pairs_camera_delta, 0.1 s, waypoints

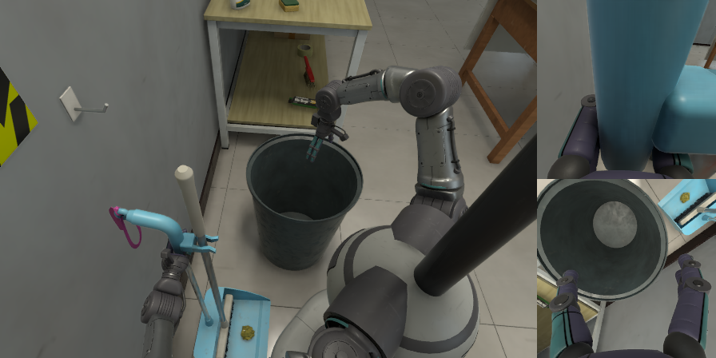R 146 -84 869, -3 65 76, -67 55 -50, 83, tips 0 -50 96, 8 49 97, -8 49 97. L -196 125 720, 7 -76 65, 100 8 -2, 0, tips 0 -5 91, 8 4 93, -8 4 93. Camera 1333, 3 -65 -76

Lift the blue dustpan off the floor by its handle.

R: position x=-1 y=+3 z=-1 | L: position x=+0 y=+0 z=+0 rotation rx=-0.1 ry=+0.2 rz=-0.4 grip=+1 thumb thumb_x=+0 thumb_y=-15 thumb_z=-12 index index_x=+0 index_y=+12 index_z=-8 middle middle_x=+0 middle_y=+12 middle_z=-7
